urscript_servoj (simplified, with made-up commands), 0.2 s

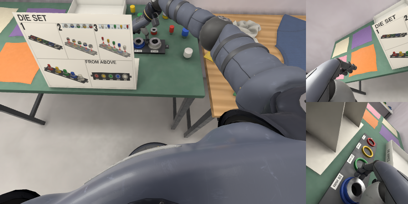R joints 70 19 -71 36 103 -63 -66, 693 -153 37, 0 0 -100, 34 94 0, 66, tips 15 6 125, 24 87 126, 6 87 126, -10 40 66, -22 40 59. L joints 32 79 3 113 79 -92 22, 454 435 333, 0 0 -100, -100 0 0, 96, tips 15 12 123, 21 -106 124, 4 -106 125, -13 -107 122, -28 -104 102. Torso joints 736. Base. Head -20 66. Camera 106 -20 574, 38 -14 -91, -34 -94 0
right: servoj([1.2237, 0.3366, -1.2407, 0.6243, 1.7969, -1.0961, -1.1466])
right: rq_move(80)
right: set_thumb([0.015, 0.006, 0.125])
right: set_index([0.024, 0.087, 0.126])
right: set_middle([0.006, 0.087, 0.126])
right: set_ring([-0.010, 0.040, 0.066])
right: set_little([-0.022, 0.040, 0.059])
left: servoj([0.5611, 1.3803, 0.0457, 1.9775, 1.3781, -1.6105, 0.3875])
left: rq_move(0)
left: set_thumb([0.015, 0.012, 0.123])
left: set_index([0.021, -0.106, 0.124])
left: set_middle([0.004, -0.106, 0.125])
left: set_ring([-0.013, -0.107, 0.122])
left: set_little([-0.028, -0.104, 0.102])
set_torso([0.736])
set_base([0.000, 0.000, 0.0000])
set_head([-0.3474, 1.1501])

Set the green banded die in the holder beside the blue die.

right: servoj([1.2340, 0.3490, -1.2398, 0.6511, 1.7907, -1.1046, -1.1237])
right: set_middle([0.006, 0.087, 0.125])
left: servoj([0.5598, 1.3805, 0.0471, 1.9780, 1.3783, -1.6105, 0.3876])
set_base([0.000, 0.000, 0.0005])
